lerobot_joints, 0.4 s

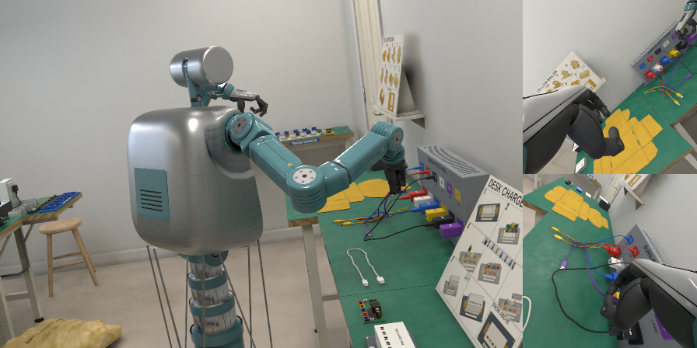R joints -30 57 55 111 87 -76 -22, 345 -507 960, -2 6 -100, 96 29 0, 0, tips 17 39 106, 19 53 109, 6 45 63. L joints 71 44 -24 127 78 -91 22, 442 154 1172, 18 -19 -97, -69 68 -26, 13, tips 17 -28 107, 17 -67 108, 6 -44 74. Torso joints 298. Base. Camera -1052 -1556 1424, 64 74 -20, 73 -67 -15
{"right_j1.pos": -30.1, "right_j2.pos": 56.8, "right_j3.pos": 54.6, "right_j4.pos": 111.2, "right_j5.pos": 86.6, "right_j6.pos": -76.2, "right_j7.pos": -22.0, "right_grip.pos": 0, "right_thumb_x.pos": 17.4, "right_thumb_y.pos": 39.4, "right_thumb_z.pos": 106.2, "right_index_x.pos": 18.8, "right_index_y.pos": 53.2, "right_index_z.pos": 108.6, "right_middle_x.pos": 6.4, "right_middle_y.pos": 44.9, "right_middle_z.pos": 63.1, "left_j1.pos": 71.1, "left_j2.pos": 43.8, "left_j3.pos": -23.6, "left_j4.pos": 127.1, "left_j5.pos": 78.4, "left_j6.pos": -91.5, "left_j7.pos": 21.7, "left_grip.pos": 13, "left_thumb_x.pos": 17.1, "left_thumb_y.pos": -27.6, "left_thumb_z.pos": 106.7, "left_index_x.pos": 17.5, "left_index_y.pos": -67.0, "left_index_z.pos": 107.5, "left_middle_x.pos": 5.8, "left_middle_y.pos": -43.8, "left_middle_z.pos": 74.0, "t1.pos": 297.9, "forward.pos": 0.0, "left.pos": 0.0, "turn_left.pos": 0.0}

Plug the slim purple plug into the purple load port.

{"right_j1.pos": -21.7, "right_j2.pos": 68.0, "right_j3.pos": 46.1, "right_j4.pos": 83.6, "right_j5.pos": 105.1, "right_j6.pos": -84.0, "right_j7.pos": -59.2, "right_grip.pos": 0, "right_thumb_x.pos": 19.3, "right_thumb_y.pos": 52.7, "right_thumb_z.pos": 97.9, "right_index_x.pos": 21.9, "right_index_y.pos": 39.7, "right_index_z.pos": 99.2, "right_middle_x.pos": 6.3, "right_middle_y.pos": 44.9, "right_middle_z.pos": 63.6, "left_j1.pos": 71.2, "left_j2.pos": 43.8, "left_j3.pos": -23.6, "left_j4.pos": 127.1, "left_j5.pos": 78.4, "left_j6.pos": -91.5, "left_j7.pos": 21.7, "left_grip.pos": 13, "left_thumb_x.pos": 17.1, "left_thumb_y.pos": -27.6, "left_thumb_z.pos": 106.7, "left_index_x.pos": 17.3, "left_index_y.pos": -67.0, "left_index_z.pos": 107.6, "left_middle_x.pos": 5.8, "left_middle_y.pos": -43.8, "left_middle_z.pos": 73.6, "t1.pos": 297.9, "forward.pos": 0.0, "left.pos": 0.1, "turn_left.pos": 0.0}
